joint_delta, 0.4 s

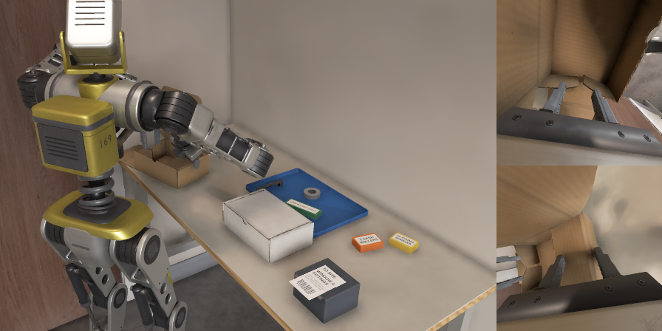R joints 42 33 -75 121 19 -81 103, 409 -49 82, 55 18 -82, -27 -88 -38, 56. L joints 94 30 -120 88 94 -62 -51, 475 152 82, 1 0 -100, -95 31 -1, 49. Torso joints 460. Base. Camera -962 -825 865, 82 33 -46, 38 -93 1

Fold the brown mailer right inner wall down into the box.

R541418466392522398441496 L490496497492501503497499
